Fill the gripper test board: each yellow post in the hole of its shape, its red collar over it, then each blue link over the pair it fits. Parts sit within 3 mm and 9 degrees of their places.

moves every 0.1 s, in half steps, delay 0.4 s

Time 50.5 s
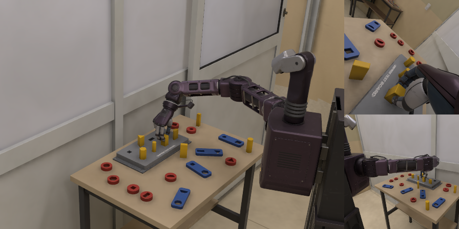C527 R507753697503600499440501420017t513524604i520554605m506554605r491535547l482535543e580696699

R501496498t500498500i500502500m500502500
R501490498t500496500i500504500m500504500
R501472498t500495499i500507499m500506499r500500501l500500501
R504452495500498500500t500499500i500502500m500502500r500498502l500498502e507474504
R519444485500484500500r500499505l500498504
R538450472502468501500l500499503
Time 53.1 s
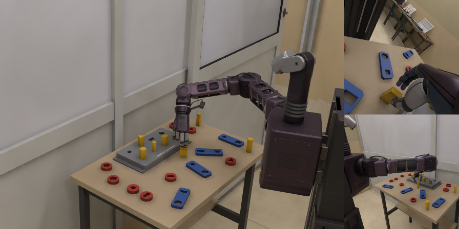C527 R526752684501600499493499400023t513522605i520557606m506557605r491534556l482533550e589694703

Rt500500499i500498499m500494500
Rt501506498i499496498m499498499
R501496498t501512496i498494498m499497498r500500498l500500499
R498472499500502500500t502518494i498492497m499496496l500500498
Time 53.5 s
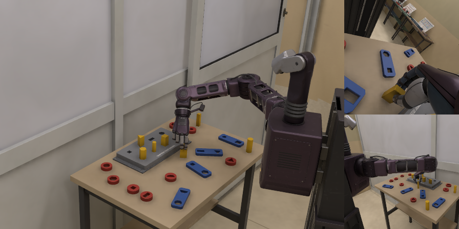C527 R526754684500600500493500400011t512527605i520549606m506551606r491534556l482533550e588695702

R496446502500508500500t502518494i498491497m500494497r500500497
R488426508500524500500t502516495l501500498
R481426513500540500500r500500498l501501498
R474436517500554500500m499493497r500500498
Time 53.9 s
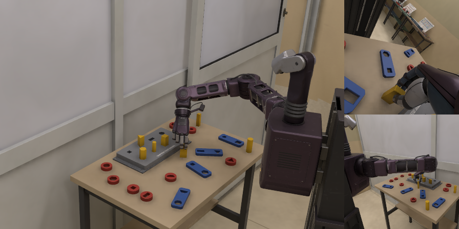C527 R526754684500600500493500400009t512527604i520548606m505549605r491534555l482533549e588695702

R469448520500562500500r500500498l500500498
R466456523500566500500e521482503
R466460523500566500500r500500498l500500498e519484503
R466468523502566501500e517482502
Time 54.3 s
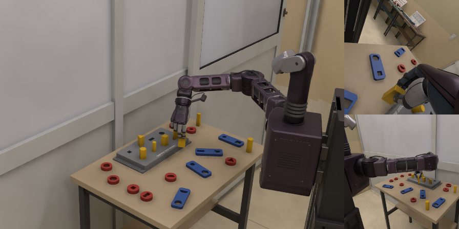C527 R524741686500600499476500403008t512528604i520548606m506550605r492534552l483533547e591692703

R467478522502568501500
R465488522500568500500r500501498l500501499
R465494522500568500500
R465498525500568500500
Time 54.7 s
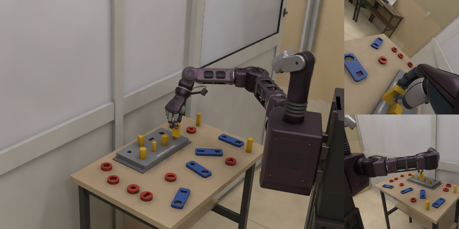C527 R517733691501600499438500421008t512528604i520548606m505550605r492534550l482533545e594688704

R466498523502568501500
R465498522502568501500
R465498522502570501500
R465500522500570500500
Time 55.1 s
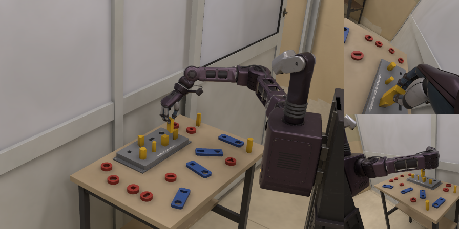C527 R511731696501600499411500455008t512528604i520548606m505550605r492535548l482534544e596687704

R466502523500570500500
R466510523500568500500
R466522523502568501500e457494489
R469540520502564501500e451498486
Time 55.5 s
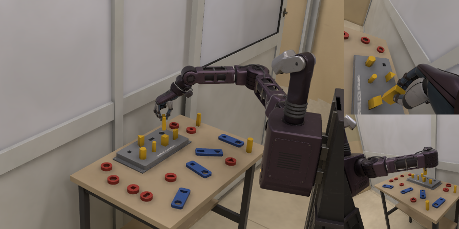C527 R504731700500600499400500498008t512528604i520548606m505550605r492535548l482535543e594686704

R470552519502558501500
R477554514501546498500
R485544511501532498500
R493526505500518500500
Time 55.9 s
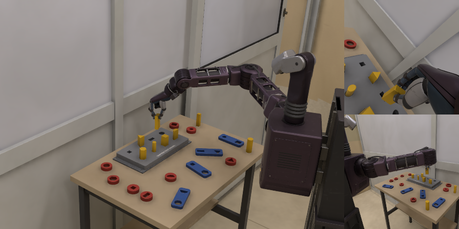C527 R498734705499600499408500540008t512528604i520548606m505550605r492535548l482535543e588684702

R500512500
R501500498502502501500
hold
hold
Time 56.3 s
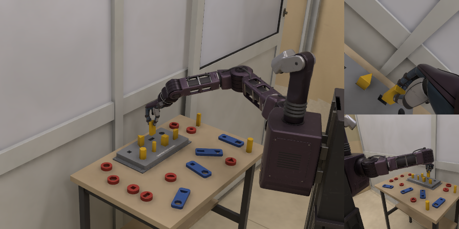C527 R494743708499600499423500564008t512528604i520548606m505550605r492535548l482535543e579686699

hold
R501510496500500506500
R502518494501500508500
R505522494501500508500
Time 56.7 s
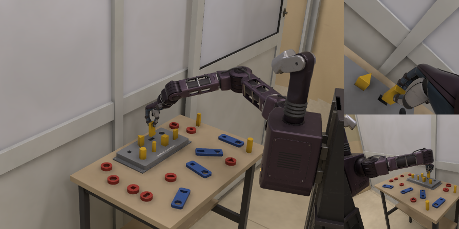C527 R493744708499600499424500565008t512528604i520548606m505550605r492535548l482535543e579687699

R504516495
R503514497
R500514497
R500518497
R501520498
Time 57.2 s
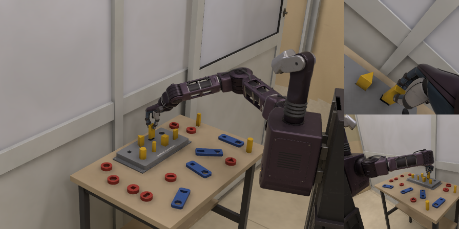C527 R494746708495600499424497565008t512528604i520548606m505550605r492535548l482535543e580688700

R501518498
R501516498
hold
hold
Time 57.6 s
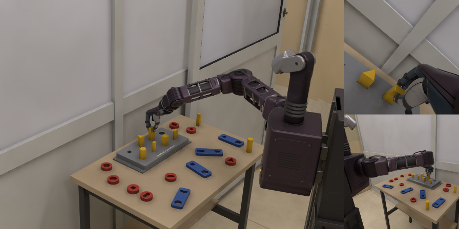C527 R494750708494600500424496565008t512528604i520548606m505550605r492535548l482535543e580690700

hold
Rt501508498i499495498m500496498
R500498497t500499500i500499500m500499500
R500496497t500498500i500502500m500502500
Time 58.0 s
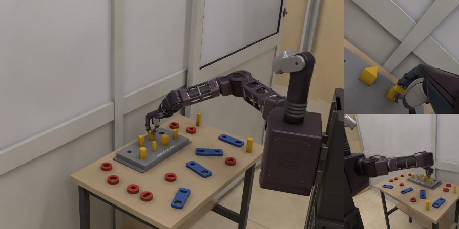C527 R494753708494600500424496565008t512528604i520548606m505550605r492535548l482535543e579691699

R500488497t500496500i500504500m500505500
R503464497t500495500i500510500m500507500r500500502l500500501
R513440498500496500500t501498500i500505500m500503500r500498502l500499503e520474507
R552438495500482500500t501491500i500511499m500510500r500499505e564476521
R597456492501468498500m500508500r500500503e611488531
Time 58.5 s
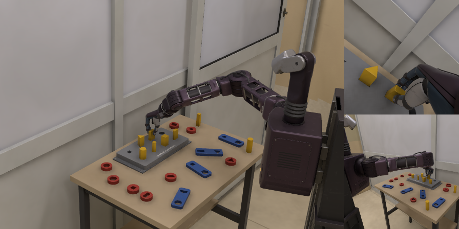C527 R494753708494600500424496565011t512526605i520549606m505550605r492535548l482535543e579691699

R633478491500456497500r500500502l501499503
R647492491500450497500r500500502
R654500489500448497500
R655502487500448497500r500500502l500500502
